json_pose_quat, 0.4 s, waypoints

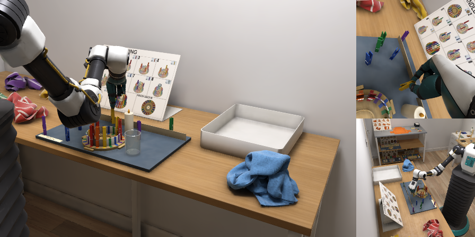R 556 -345 115, -6 -2 -100, 97 23 -7, 0, tips 15 39 123, 17 56 125, 7 44 69, -10 40 61, -21 40 55. Base. Camera -816 -521 586, 93 -5 -36, -4 -100 3
{"arm": {"position": [0.556, -0.345, 0.115], "rotation": [0.019, -0.619, -0.785, 0.027], "gripper": 0.000, "thumb": [0.015, 0.039, 0.123], "index": [0.017, 0.056, 0.125], "middle": [0.007, 0.044, 0.069], "ring": [-0.010, 0.040, 0.061], "little": [-0.021, 0.040, 0.055]}, "base": [0.000, 0.000, 0.000]}

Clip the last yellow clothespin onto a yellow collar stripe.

{"arm": {"position": [0.499, -0.304, 0.192], "rotation": [0.000, -0.412, -0.911, -0.003], "thumb": [0.017, 0.052, 0.119], "index": [0.019, 0.043, 0.119], "middle": [0.007, 0.044, 0.065], "ring": [-0.010, 0.041, 0.057], "little": [-0.021, 0.041, 0.053]}}
